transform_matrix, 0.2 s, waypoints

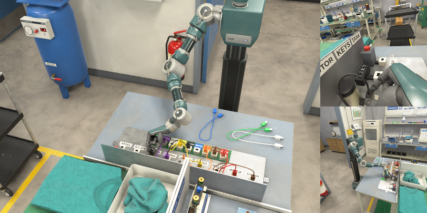R 725 -266 855, 72 -5 -69, -4 -100 3, 4, tips 16 32 124, 16 58 126, 6 45 63, -10 43 56, -22 42 51. Base. Camera 1566 137 2003, -68 -28 -68, -33 94 -5
matrix: 0.692 -0.042 0.721 0.725 -0.010 -0.999 -0.048 -0.266 0.722 0.026 -0.691 0.855; gripper: 0.004; thumb: 0.016 0.032 0.124; index: 0.016 0.058 0.126; middle: 0.006 0.045 0.063; ring: -0.010 0.043 0.056; little: -0.022 0.042 0.051
base: 0.000 0.000 0.000

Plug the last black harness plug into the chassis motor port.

matrix: 0.702 -0.042 0.711 0.724 -0.006 -0.999 -0.053 -0.266 0.712 0.033 -0.701 0.846; gripper: 0.000; thumb: 0.020 0.070 0.105; index: 0.024 0.019 0.104; middle: 0.006 0.045 0.064
